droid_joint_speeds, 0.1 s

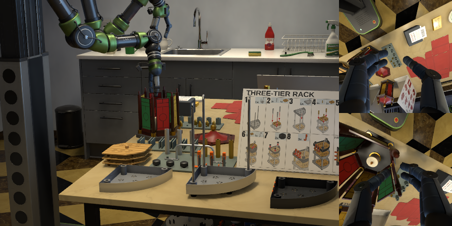R joints -50 24 66 -31 -101 -74, 444 153 184, -7 12 -99, -51 85 14, 20, tips 0 -19 146, 12 18 147, -12 19 147. L joints 22 3 136 -24 -105 -155, 404 400 414, 0 -1 -100, 49 87 0, 33, tips 0 25 145, 12 -24 146, -12 -25 146. Torso joints 835. Base. Camera 1209 -2120 639, -29 93 -22, 96 29 -2

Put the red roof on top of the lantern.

[0.00, 0.00, -0.01, 0.00, 0.01, 0.00, 0.91, 0.000, 0.018, 0.000, 0.000, -0.021, 0.000, 0.000, -0.021, 0.000, 0.00, 0.00, 0.00, 0.00, 0.00, 0.00, 0.74, 0.000, 0.000, 0.000, 0.000, 0.000, 0.000, 0.000, 0.000, 0.000, 0.000, 0.000, 0.000, 0.00]
